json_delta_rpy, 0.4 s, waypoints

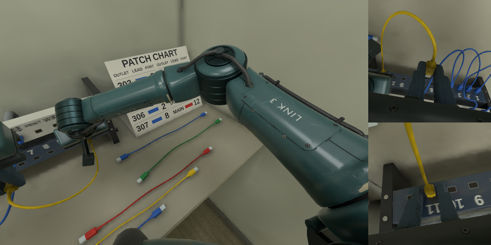R 539 166 95, 58 25 -77, -40 92 0, 23. L 327 216 205, 29 12 -95, -38 93 0, 13. Base. Head -17 39. Camera 111 -25 445, 74 -23 -63, -30 -95 0

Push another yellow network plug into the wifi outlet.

{"right": {"position": {"x": -28.4, "y": -26.4, "z": 31.5}, "rotation": {"roll": -0.2, "pitch": -0.3, "yaw": -0.5}, "grip": 0.25}, "left": {"position": {"x": 32.1, "y": -3.3, "z": -3.2}, "grip": 0.06}}
